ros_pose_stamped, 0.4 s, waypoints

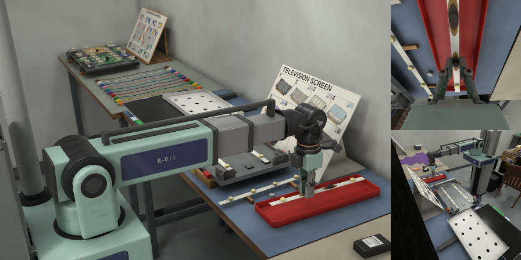R 680 33 854, 0 0 -100, -5 -100 0, 15. Base. Camera -118 -1017 1632, 37 84 -40, 90 -43 -6
pose: {position: {x: 0.6798, y: 0.0328, z: 0.8541}, orientation: {x: -1.000, y: 0.027, z: 0.002, w: 0.001}}
gripper: {position: 0.0147}
base: {forward: 0.0000, left: 0.0000, turn_left: 0.000}

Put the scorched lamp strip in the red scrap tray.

pose: {position: {x: 0.6804, y: 0.0323, z: 0.8465}, orientation: {x: -1.000, y: 0.027, z: 0.001, w: 0.001}}
gripper: {position: 0.0000}
